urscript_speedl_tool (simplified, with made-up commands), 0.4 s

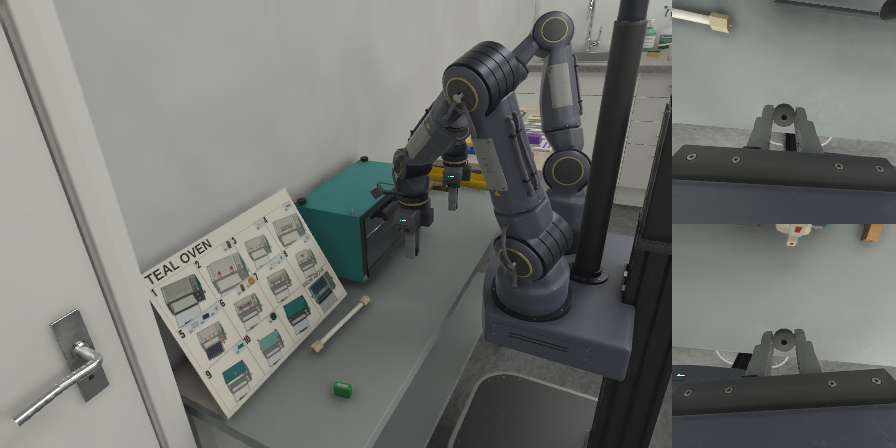R 284 578 1219, 0 100 0, 34 0 94, 23. L 136 578 978, -1 100 0, 51 0 86, 24. Base. Camera 667, -4 45 89, 100 9 0

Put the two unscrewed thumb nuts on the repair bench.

right: speedl(in_tool([-0.110, -0.045, 0.168, 0.01, -0.02, 0.43]), a=5)
right: rq_move(255)
left: speedl(in_tool([-0.122, 0.022, 0.170, -0.01, 0.00, 0.05]), a=5)
left: rq_move(255)
set_base([0.000, 0.000, 0.000])
